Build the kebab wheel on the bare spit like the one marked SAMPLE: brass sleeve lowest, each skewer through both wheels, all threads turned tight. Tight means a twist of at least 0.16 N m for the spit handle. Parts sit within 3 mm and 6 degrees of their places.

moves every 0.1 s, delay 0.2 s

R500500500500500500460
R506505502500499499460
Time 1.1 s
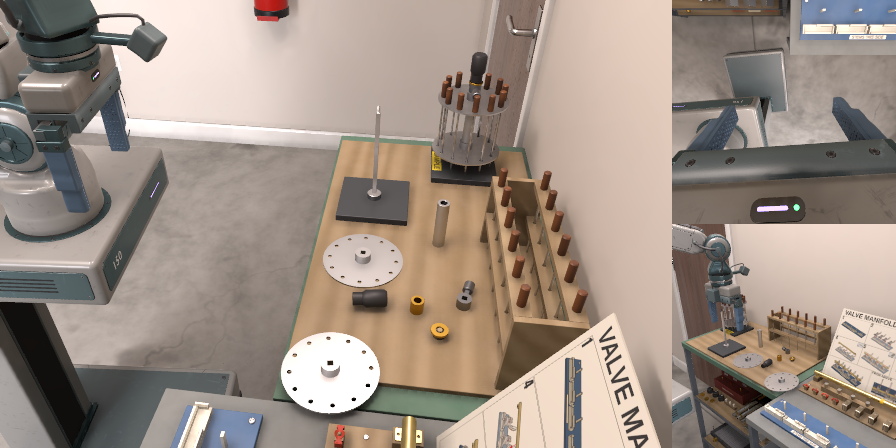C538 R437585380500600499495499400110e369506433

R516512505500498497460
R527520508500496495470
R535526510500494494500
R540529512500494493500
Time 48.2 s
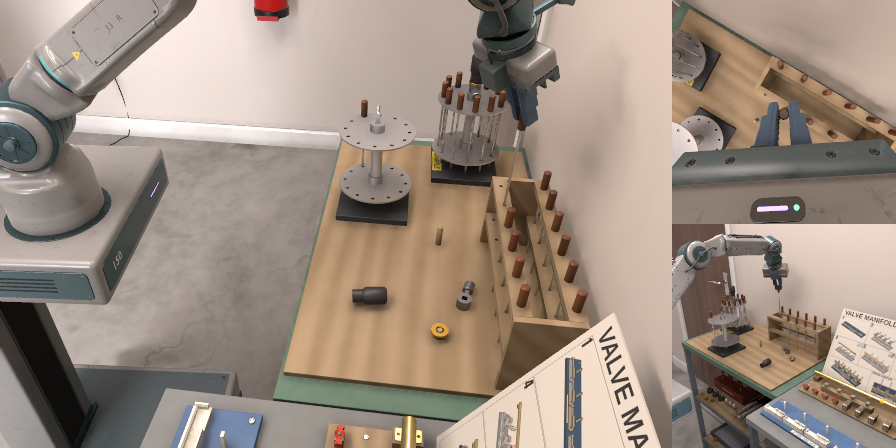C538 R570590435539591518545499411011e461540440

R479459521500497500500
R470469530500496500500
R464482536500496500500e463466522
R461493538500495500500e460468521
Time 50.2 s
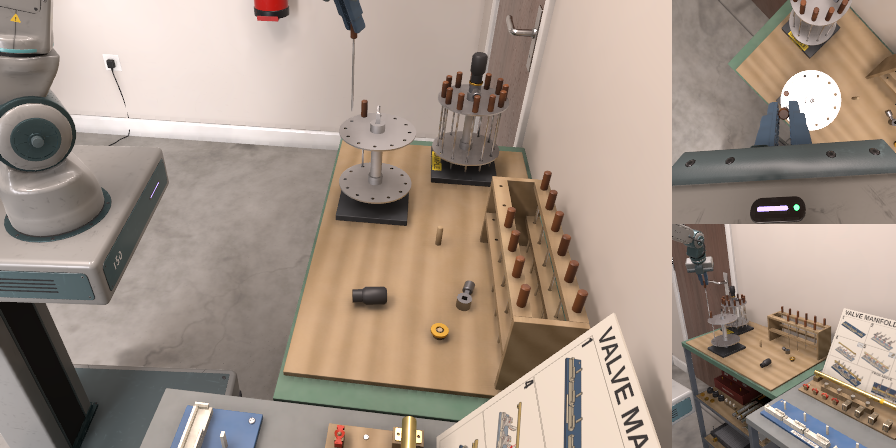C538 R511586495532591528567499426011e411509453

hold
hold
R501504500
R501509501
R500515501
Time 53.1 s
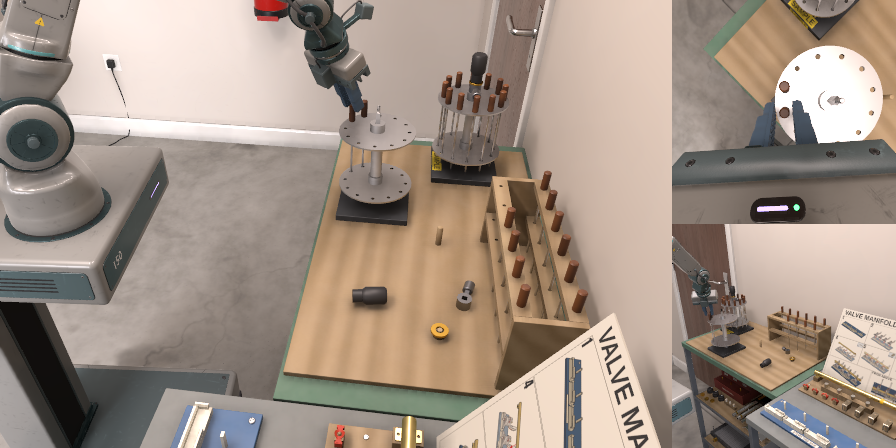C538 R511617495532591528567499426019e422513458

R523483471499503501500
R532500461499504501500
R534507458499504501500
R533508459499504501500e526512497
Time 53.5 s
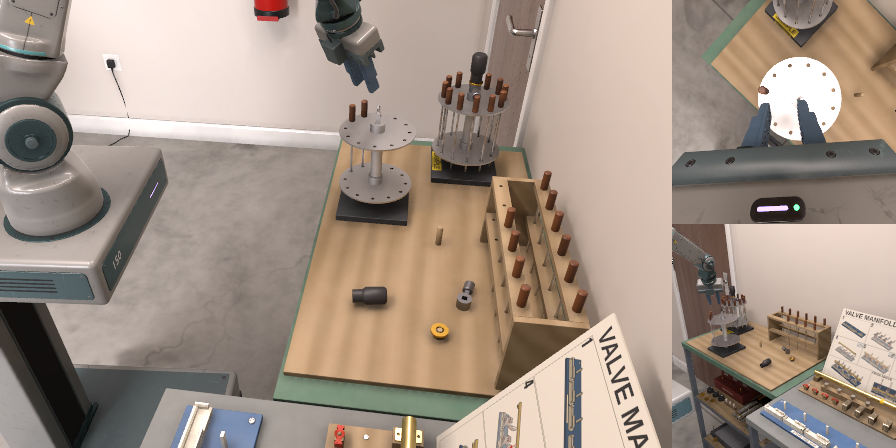C538 R519608484533591525564499423030e424513456

R532508459499504501500e526513497
R533508459499504501500
R533508458499505501500
R532508459499505501500
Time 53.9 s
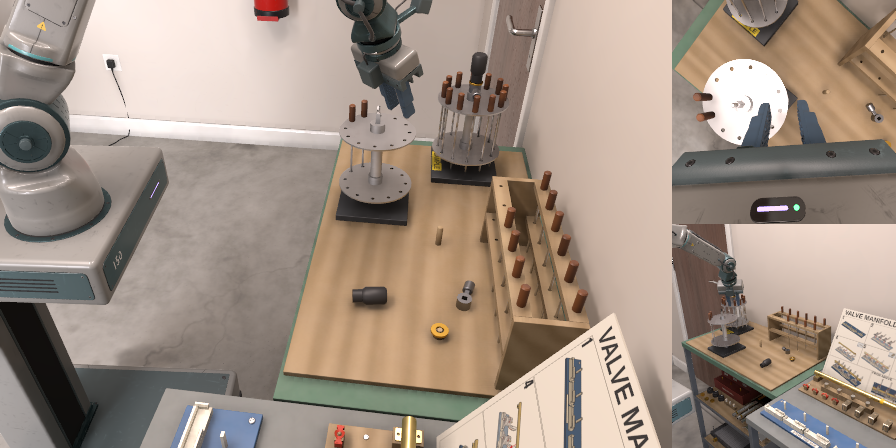C538 R533612466532592522559499419030e435519453

R532508460499504501500
R532507459500504500500
R532508458500504500500
R532508459499504501500
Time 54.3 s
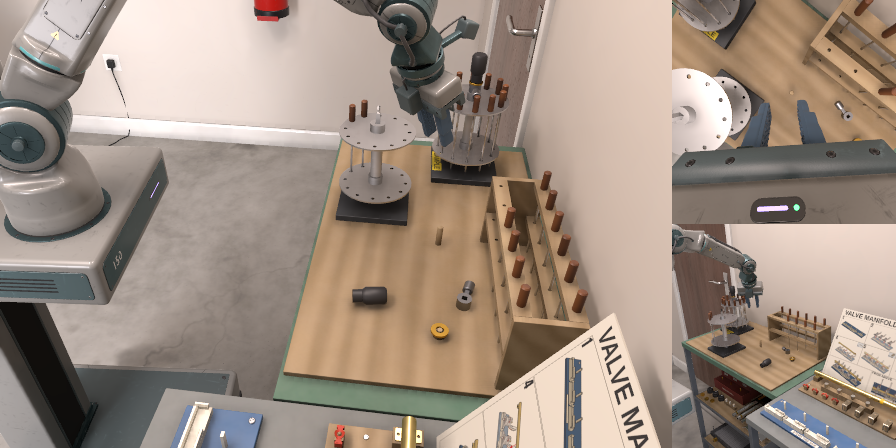C538 R547615448532593519554499416030e447527448

R533508460499504501500
R532509461499505501500
R529512462499504501500
R523516469499503500500
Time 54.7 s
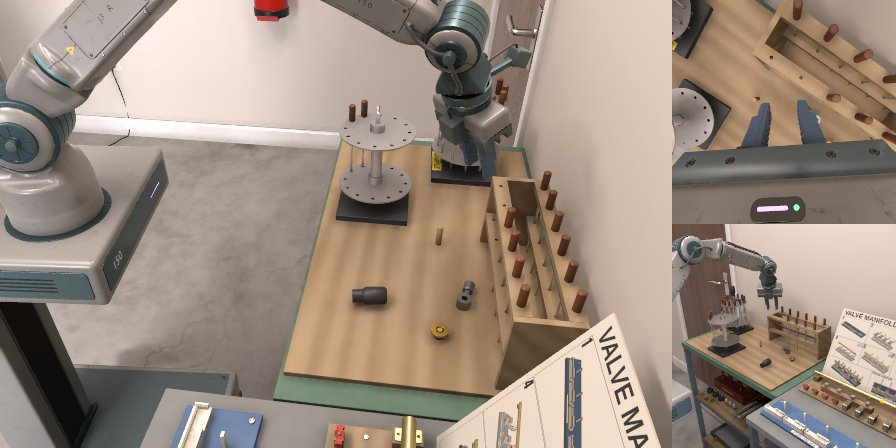C538 R561618431531594516548499412030e460539441

R516520480500502500500
R509520489e511518497
R504520495500501500500e507512501
R501515499
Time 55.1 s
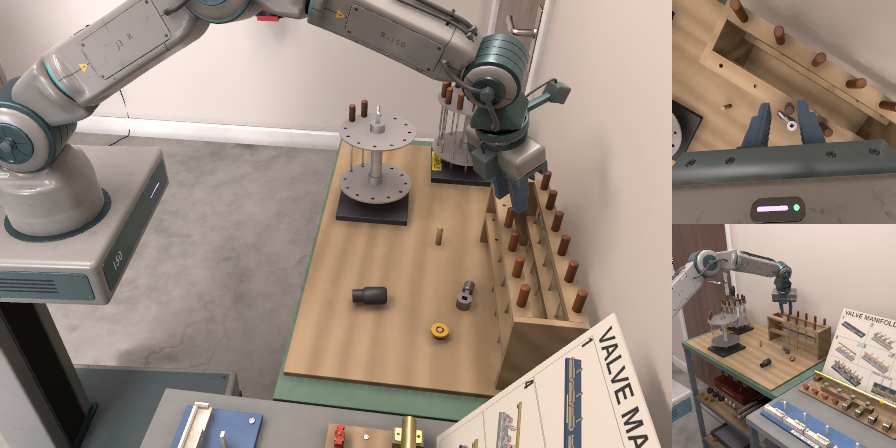C538 R568626421531594515546499411030e468550436

R500507500
hold
hold
R500500500500500500470
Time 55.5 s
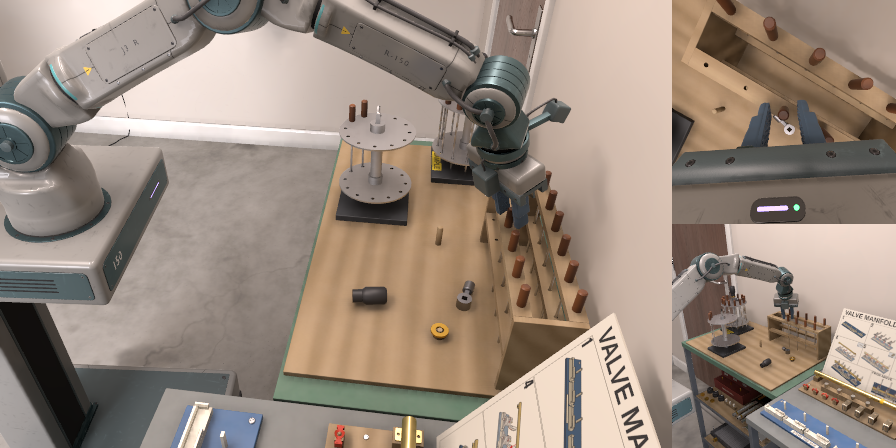C538 R568630421531594514545499411030e469552436

hold
hold
hold
hold
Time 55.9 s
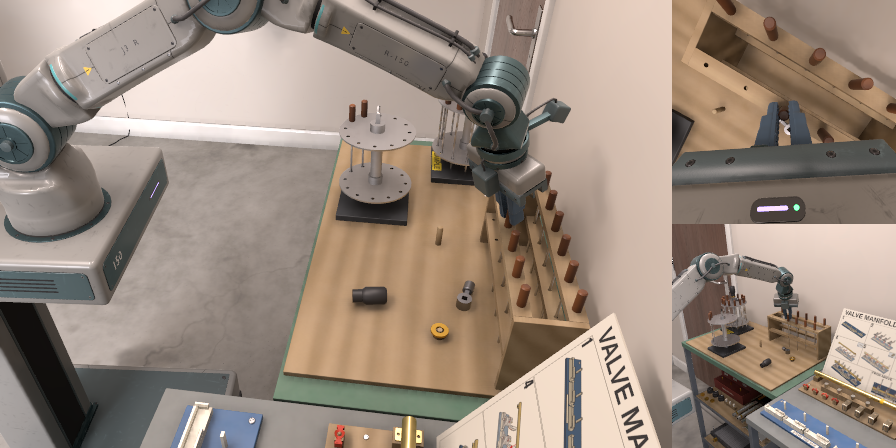C538 R568630421531594514545499411011e469552436

hold
R500486500
R500471500
R500457500
R500450500
R500445500
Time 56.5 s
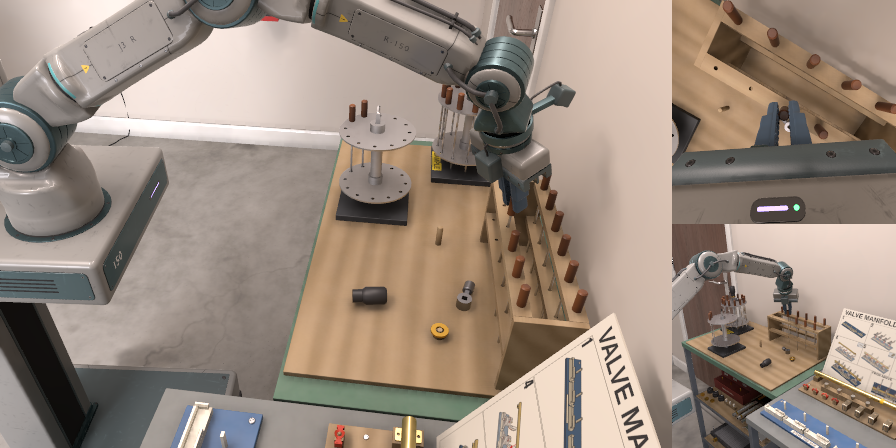C538 R568620421531594514545499411011e467549436

R499444500
R500445500
R499447503
R491458515
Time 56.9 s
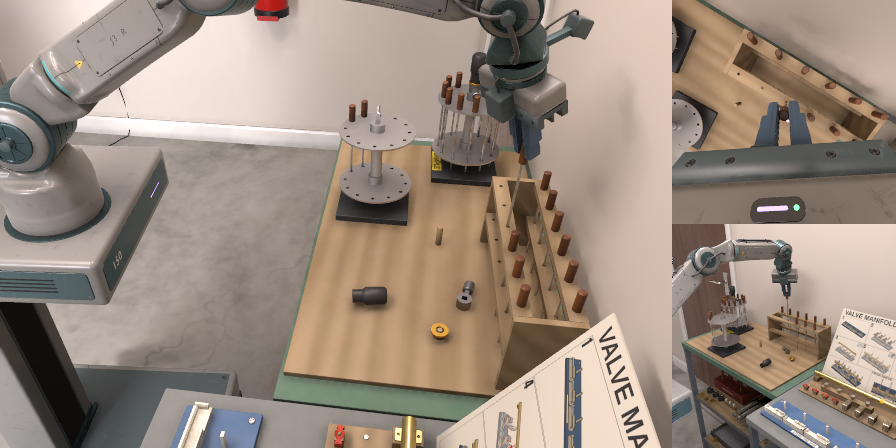C538 R568596421531594514545499411011e465546434

R483470530
R477483542
R474494547e469466533
R473499548e468470532
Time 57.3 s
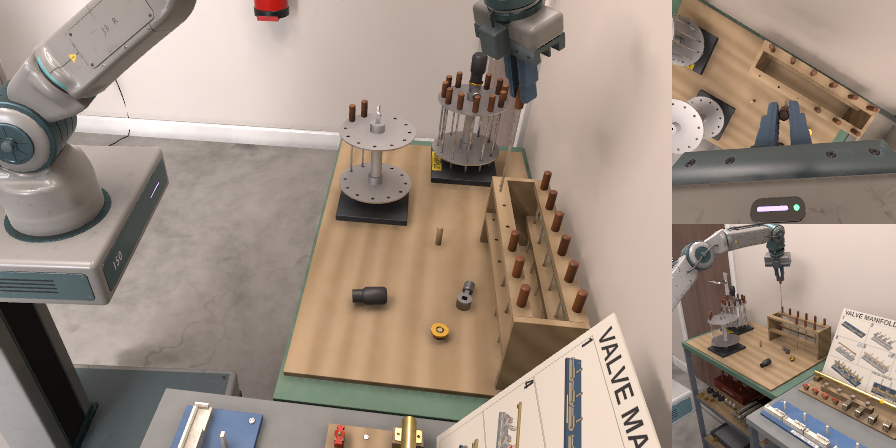C538 R562582432531594514545499410011e458537440

R472499548e469475527
R472499547
R473498547
R473498548
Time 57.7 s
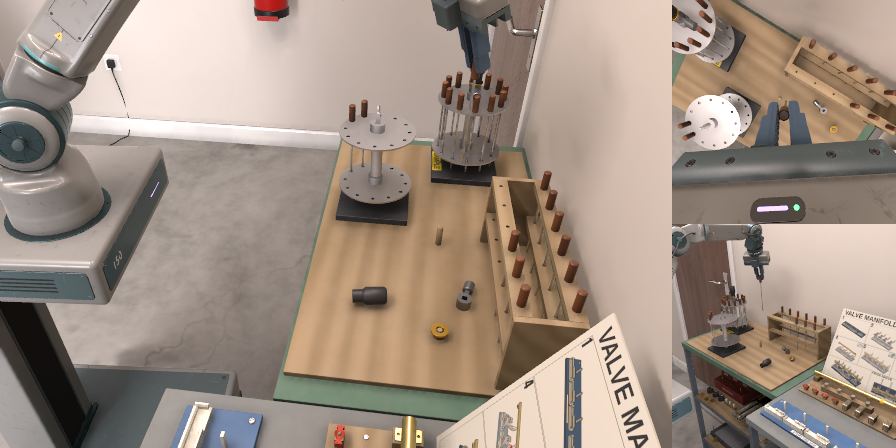C538 R551582453531594514545499411011e445525452

R473499548
R473499548
R473498548
R473498548
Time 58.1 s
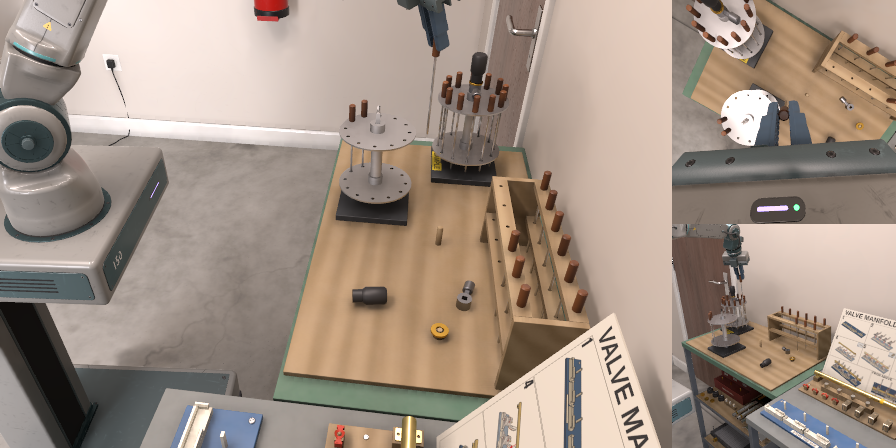C538 R538581476532594515545499411011e433519459

R473499547
R475502544
R478507539
R486514525
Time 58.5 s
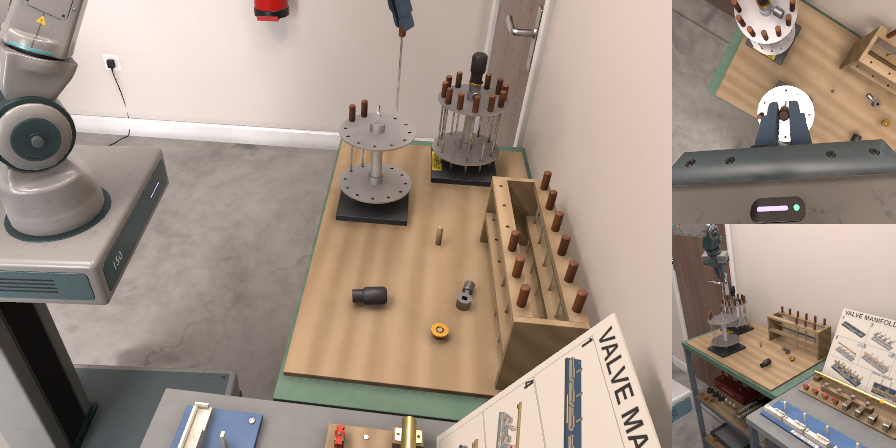C538 R528581494532594515545499411011e425516464

R493518511e497501508
R498513503
hold
hold
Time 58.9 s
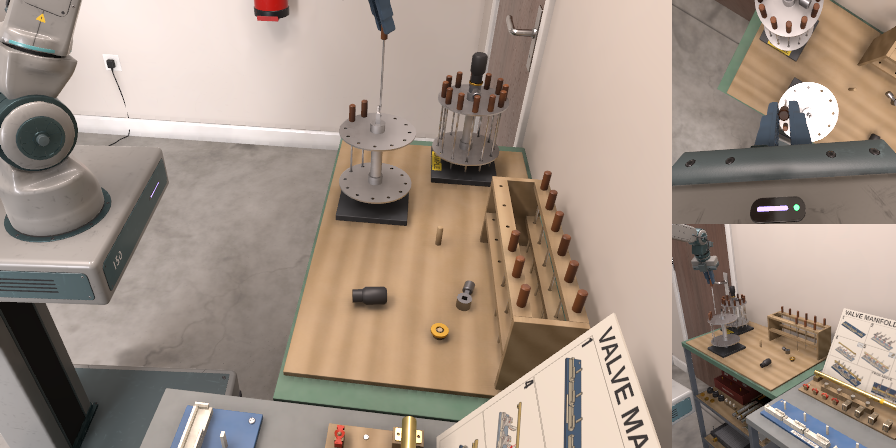C538 R524587501531594515545499411011e423516467

hold
hold
hold
R500504499
R500508499
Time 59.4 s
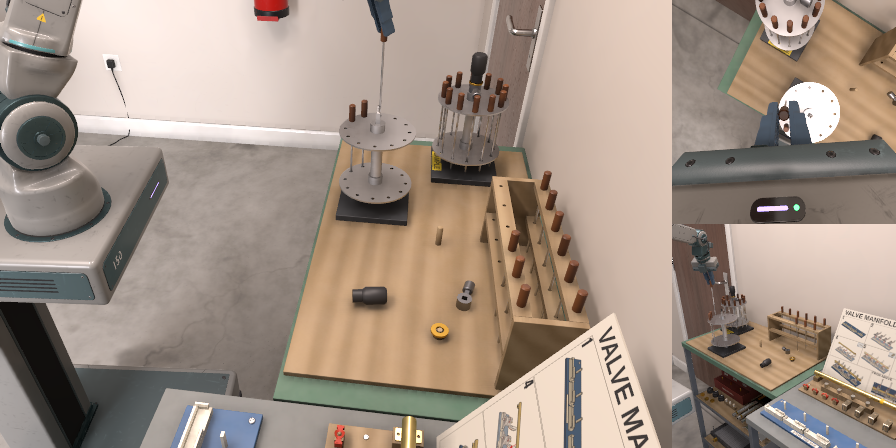C538 R524587501531594515545499411011e423516467

R500514499
R501520500
R500532500
R500541500
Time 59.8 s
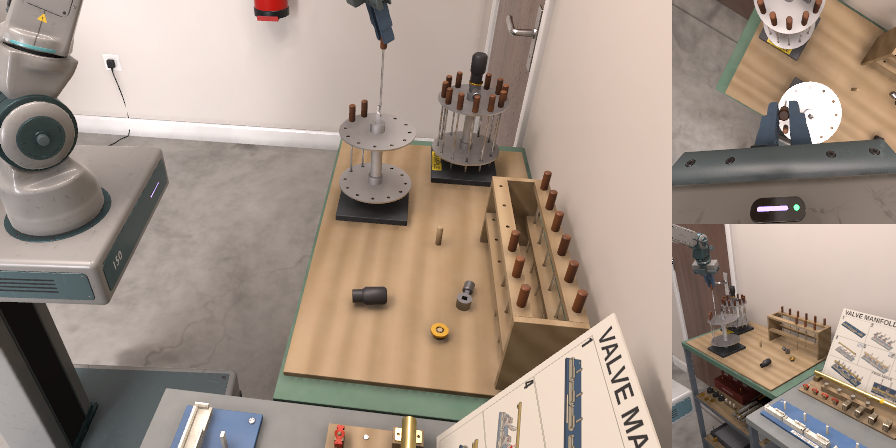C538 R525593500531594515545499411011e424517468

R500545500
R500543500
R500534500
R499524500
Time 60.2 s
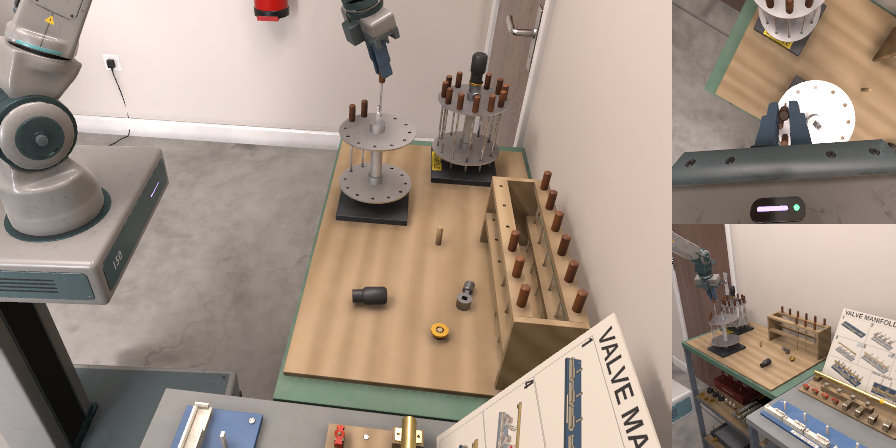C538 R525611501531594515545499411011e429520470

R499518500
R499517500
R500515500
R500512499
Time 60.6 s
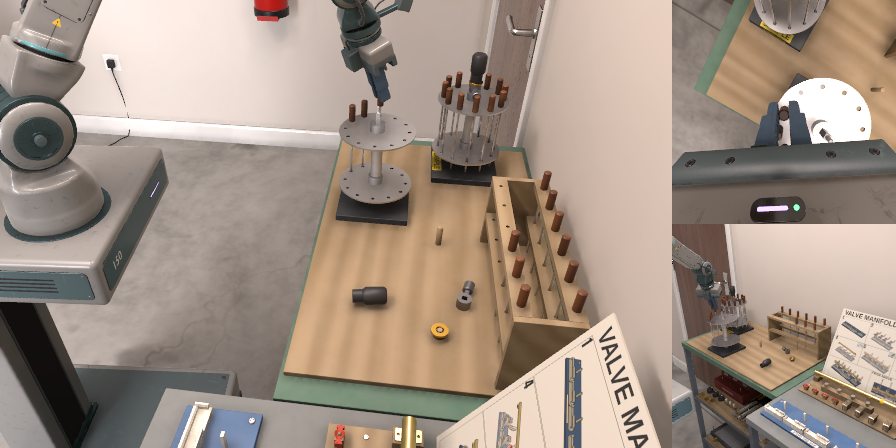C538 R524621501531594515545499411011e432522472

R500507499
hold
hold
hold
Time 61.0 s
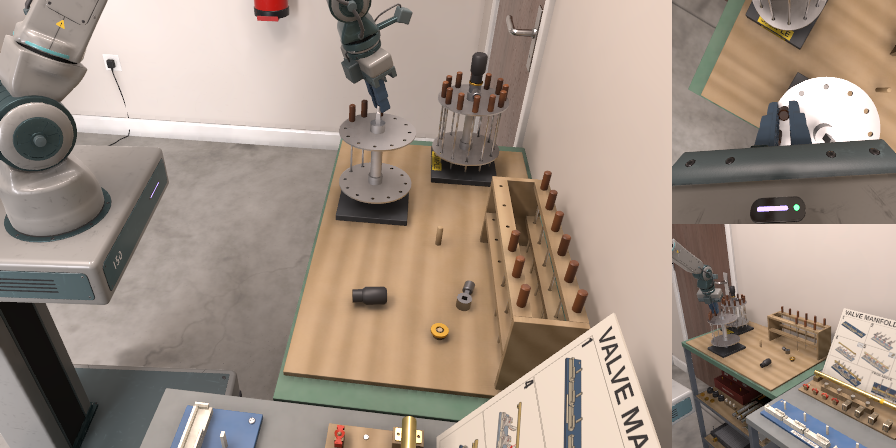C538 R524624501531594515545499411011e433523472

R500500500500500500510
R500500500500500500508
hold
hold
R500493500
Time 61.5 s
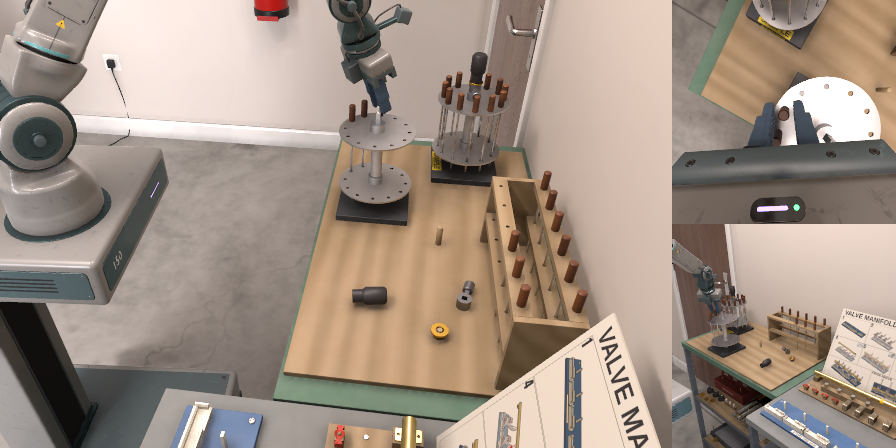C538 R524624501531594515545499411019e433523472

R500481500
R500467499
R501456497
R506460486500500500511e490491492
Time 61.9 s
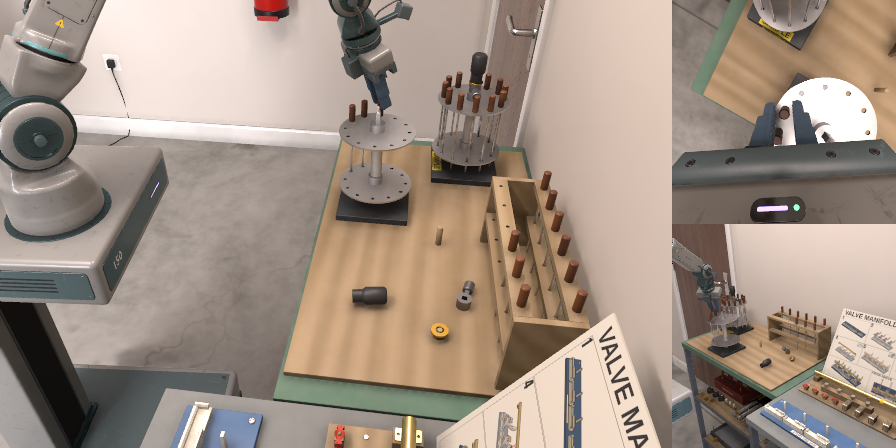C538 R524619501531594515545499411019e431521471

R514476470
R520494458
R523504452
R522508452
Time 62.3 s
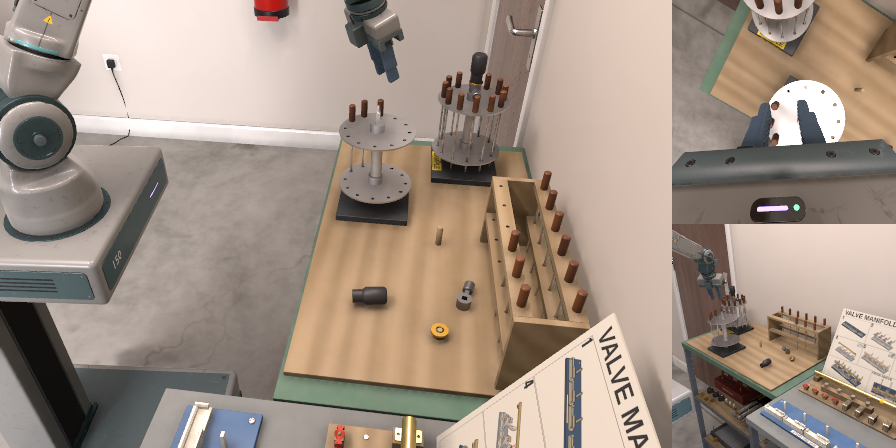C538 R528605492531594515545499411030e430519466

R522509453
R522508452
R522508452
R522508452
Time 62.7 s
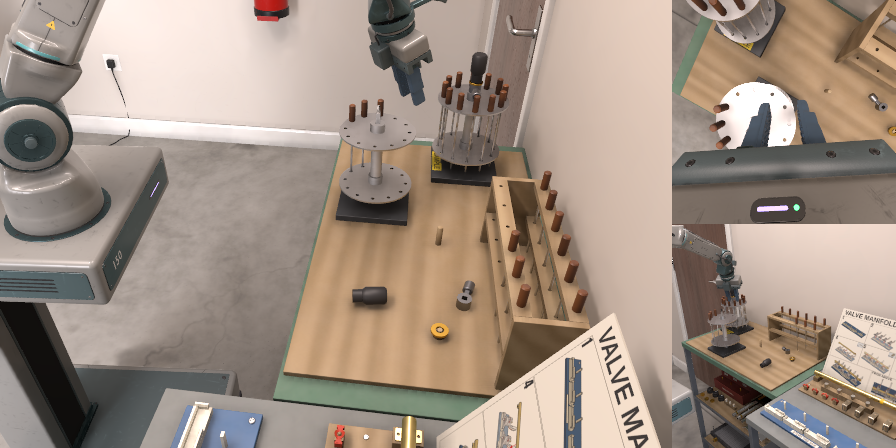C538 R538609471531594515545499411030e438522458

R522509452
R522509453
R522509453
R522508452e522518481
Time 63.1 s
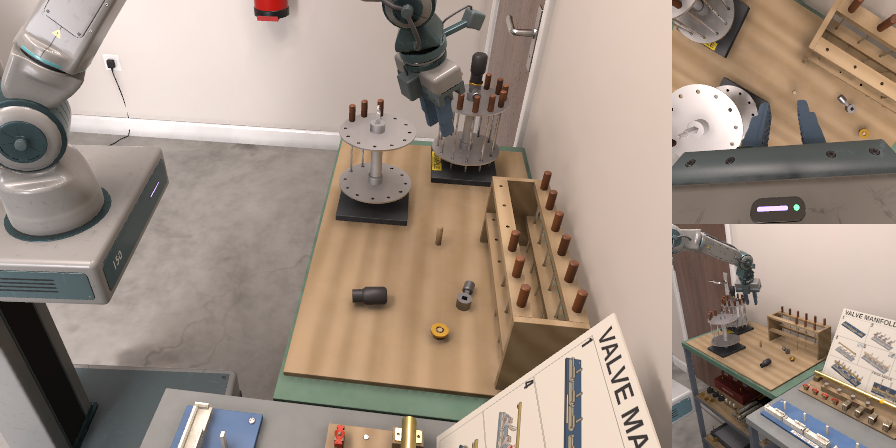C538 R547612451531594515545499411030e448527449

R522508452e522520480
R522508453e521522477
R521509452e521524475
R521510453
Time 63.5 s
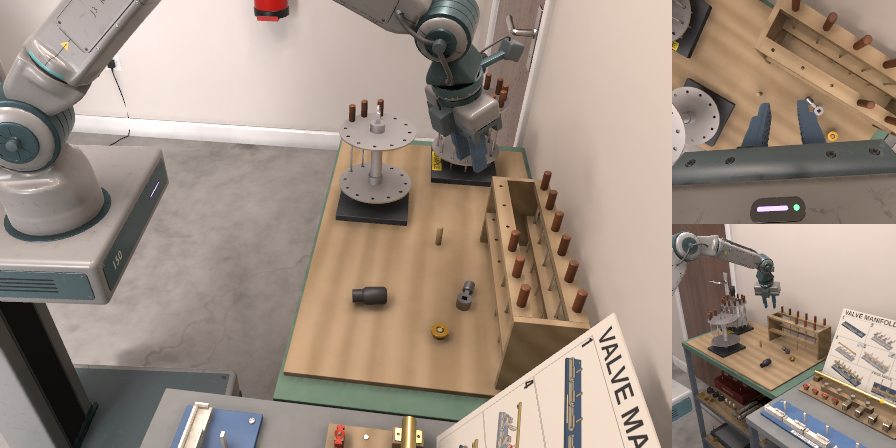C538 R556616430531594515545499411030e457536440

R520511457
R516515466
R510520478
R505522490
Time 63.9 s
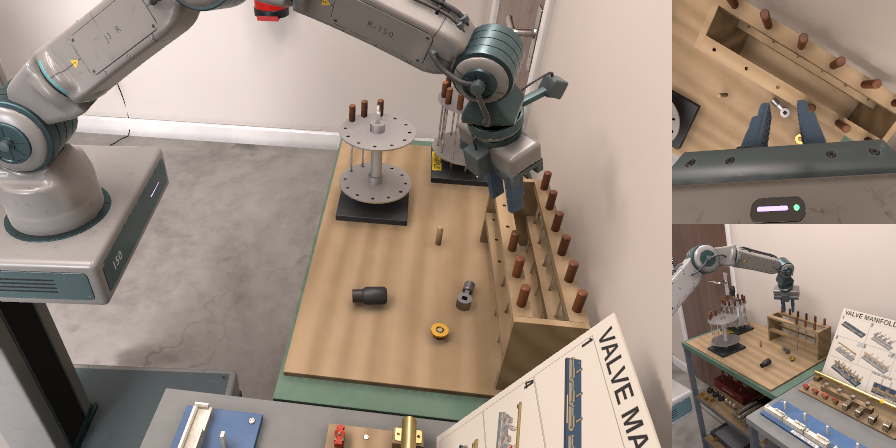C538 R564620411530594514545499411030e466548429

R502521496
R500515499
R500507500
hold
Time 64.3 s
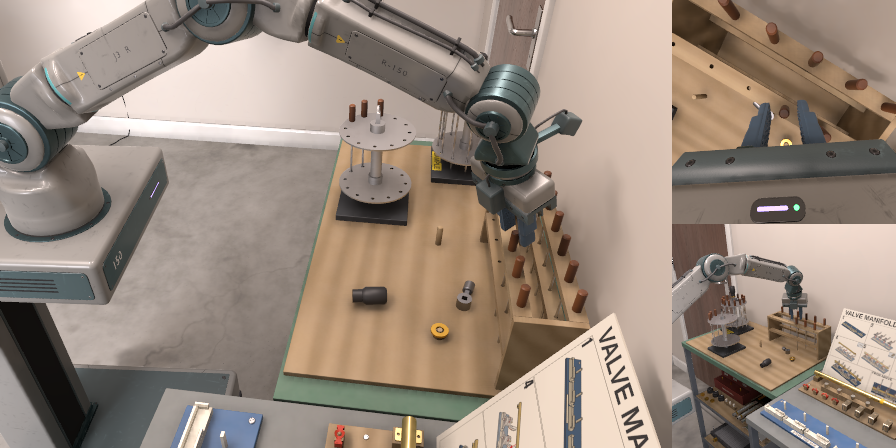C538 R566630406531594514545499411030e468552427

hold
R500500500500500500470
hold
hold
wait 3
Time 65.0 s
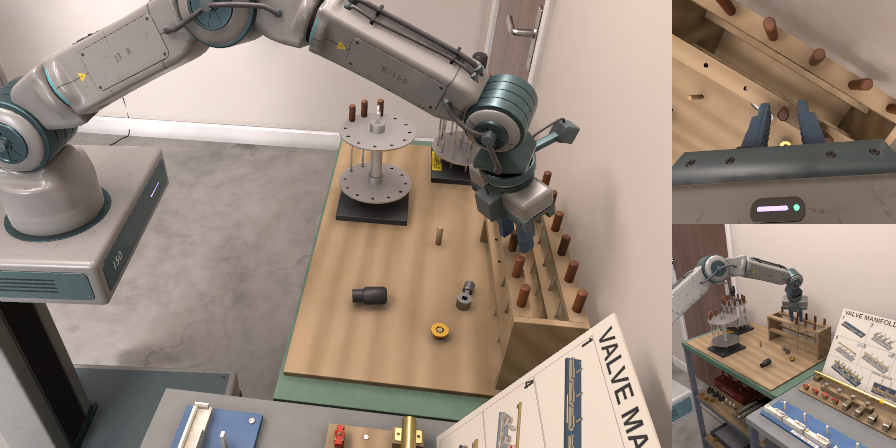C538 R566631407531594514545499411030e468552427

hold
hold
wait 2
R500487500
R500472500
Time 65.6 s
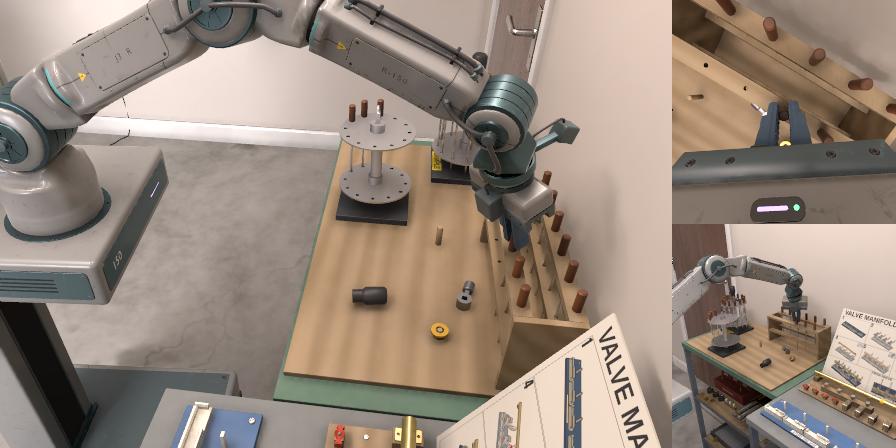C538 R566631407531594514545499411011e468552427

R499458500
R500450500
R500446500
R500445500
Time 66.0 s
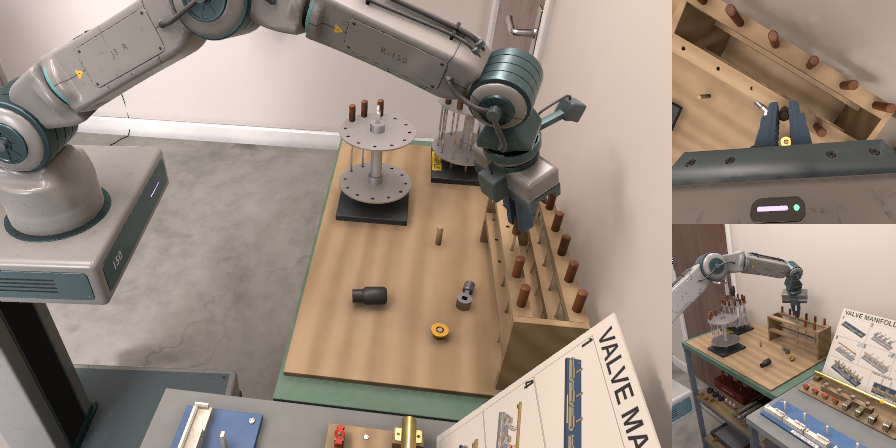C538 R566617407531594514545499411011e466548427

R500446500
R498448502
R490457512
R481468525
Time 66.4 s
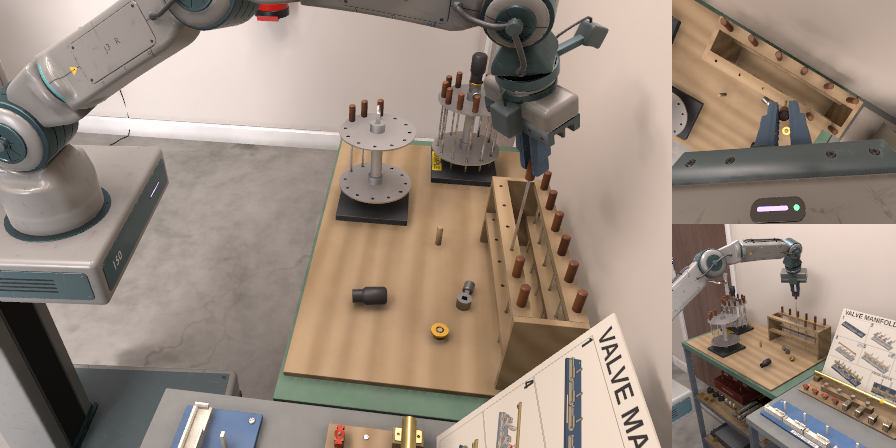C538 R566594407531594514545499411011e465547425

R474481537e470459531
R470493542e465459534
R468499543
R466499543
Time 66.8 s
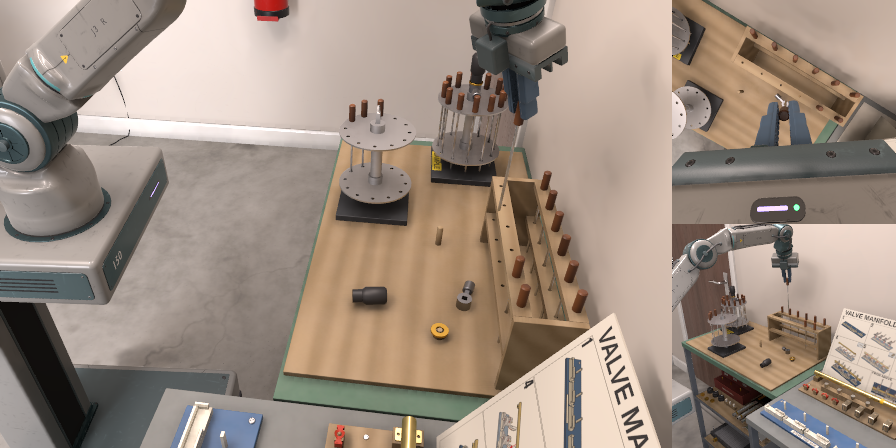C538 R558582419531594514545499411011e453532436

R467498543
R467499544
R468499543
R468498543
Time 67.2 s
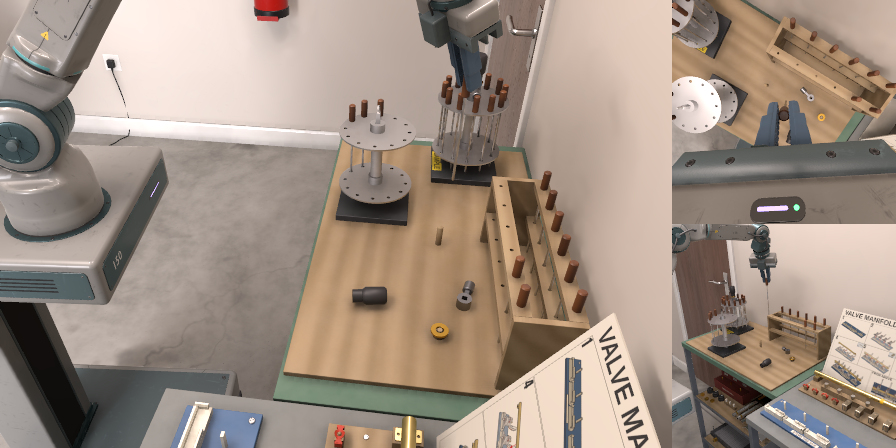C538 R544582437532594514545499411011e437519445

R468498543
R467499544
R467499544
R468499543
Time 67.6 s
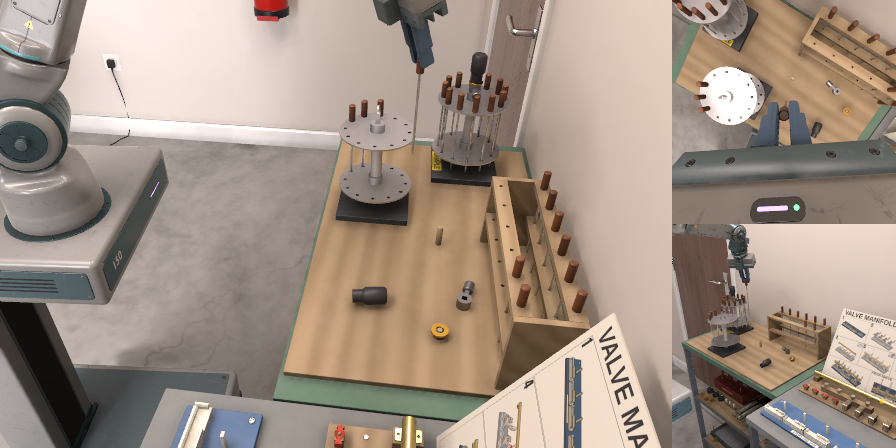C538 R530581456531594515545499411011e423512450

R468499543
R468499542
R470502540
R474507535
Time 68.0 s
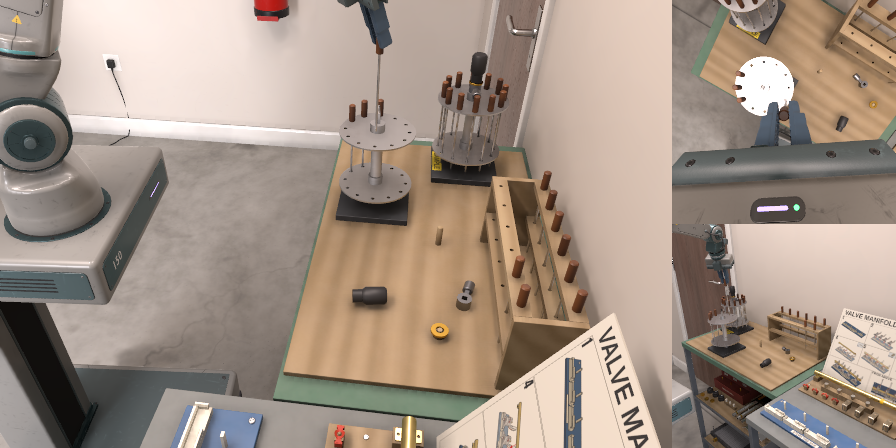C538 R517581475532594515545499411011e412508451

R483514523
R492518510
R498513502
hold
